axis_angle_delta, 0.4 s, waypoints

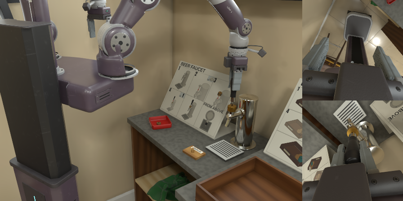R 426 -463 296, -1 0 -100, 81 58 -1, 30. L 321 120 461, 0 0 -100, 0 -100 0, 94. Base. Camera -603 -763 674, 76 51 -39, 55 -83 -2

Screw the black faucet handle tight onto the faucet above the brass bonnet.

right position: 0.0 0.0 0.0; rotation: -0.01 -0.01 -1.00 22.8; gripper: 0.0
left position: 0.0 0.0 0.0
base: 0.0 0.0 0.0
